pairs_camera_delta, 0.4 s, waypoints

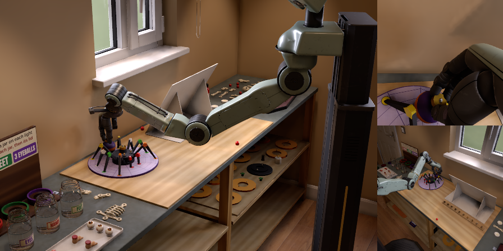R -337 54 2239, -1 93 38, -35 -36 87, 13, tips 14 40 147, 31 70 148, 6 75 149, -14 52 68. Base. Camera 979, 1 -93 -37

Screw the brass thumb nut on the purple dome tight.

position x=+3 y=-1 z=+1 rotation rx=-0.4 ry=+12.4 rz=+4.6 grip=-13 thumb thumb_x=+18 thumb_y=+38 thumb_z=-18 index index_x=-4 index_y=-18 index_z=-7 middle middle_x=+1 middle_y=-19 middle_z=-9 ring ring_x=+0 ring_y=+0 ring_z=+0 | base forward=+0 left=+0 turn_left=+0.0
